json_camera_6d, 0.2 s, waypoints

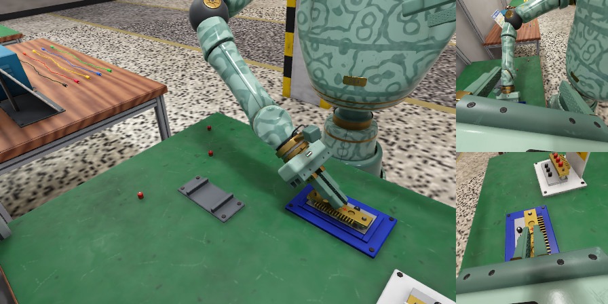R 220 96 594, 63 76 -17, -69 45 -57, 8. L 316 -222 477, -65 0 76, 75 -14 65, 110. Camera 489, -6 -81 -58
{"right": {"position": [0.220, 0.096, 0.594], "rotation": [0.354, -0.471, -0.808, -0.691, 0.451, -0.565], "gripper": 0.008}, "left": {"position": [0.316, -0.222, 0.477], "rotation": [-0.106, -0.990, -0.094, 0.750, -0.142, 0.646], "gripper": 0.110}}

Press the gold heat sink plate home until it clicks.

{"right": {"position": [0.220, 0.113, 0.607], "rotation": [0.362, -0.457, -0.813, -0.693, 0.451, -0.562], "gripper": 0.009}, "left": {"position": [0.316, -0.221, 0.476], "rotation": [-0.107, -0.990, -0.095, 0.750, -0.143, 0.646], "gripper": 0.110}}
